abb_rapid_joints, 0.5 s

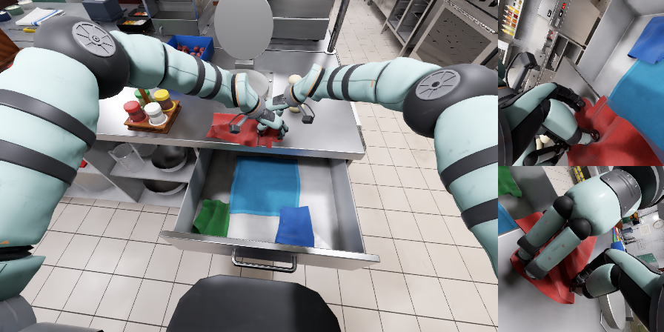R joints 106 24 -126 48 -5 38 73, 670 -11 878, 31 3 -95, 7 100 5, 0, tips 12 31 105, 16 42 105, 5 34 103. L joints 113 28 -125 70 -14 28 85, 596 -12 875, 26 1 -97, 3 100 2, 44, tips 12 -11 104, 18 -68 105, 3 -68 105. Torso joints 215. Base. Head 6 46. Camera 156 8 1326, 57 7 -82, 10 -100 -2
T_ROB_R: MoveAbsJ [106.1,23.9,-126.2,47.9,-5.4,38.2,72.9], vmax, fine, tool0;
T_ROB_R: g_MoveTo 0.0;
T_ROB_R: Set_thumb [11.9,31.3,105.2];
T_ROB_R: Set_index [15.9,41.7,105.2];
T_ROB_R: Set_middle [4.8,33.6,103.0];
T_ROB_L: MoveAbsJ [112.5,28.5,-124.9,70.2,-14.2,27.8,85.0], vmax, fine, tool0;
T_ROB_L: g_MoveTo 44.3;
T_ROB_L: Set_thumb [12.4,-10.7,104.3];
T_ROB_L: Set_index [17.9,-67.7,105.2];
T_ROB_L: Set_middle [3.4,-67.6,105.4];
Set_torso [214.9];
Set_base [0.0,0.0,0.0];
Set_head [5.6,45.8];

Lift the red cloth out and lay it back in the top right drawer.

T_ROB_R: MoveAbsJ [106.0,23.8,-126.2,47.6,-5.4,38.4,72.8], vmax, fine, tool0;
T_ROB_R: Set_thumb [14.9,53.0,96.1];
T_ROB_R: Set_index [16.5,27.8,99.6];
T_ROB_R: Set_middle [4.6,31.6,101.9];
T_ROB_L: MoveAbsJ [111.9,28.1,-124.8,69.4,-14.3,28.0,84.6], vmax, fine, tool0;
T_ROB_L: Set_thumb [12.3,-10.8,104.3];
T_ROB_L: Set_index [17.4,-67.7,105.3];
T_ROB_L: Set_middle [3.3,-67.7,105.4];
Set_base [0.2,0.0,0.0];
Set_head [5.7,45.8];
